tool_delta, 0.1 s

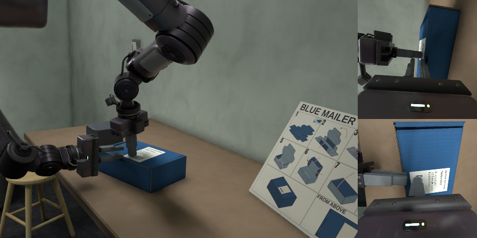R -129 338 974, 6 98 18, 62 -18 77, 0. L -167 335 958, 80 6 60, -5 100 -4, 14. Base. Camera 427, 1 23 97, 100 -4 0

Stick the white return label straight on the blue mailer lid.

R493504477500501500540 L495486496498500500537 B500500500
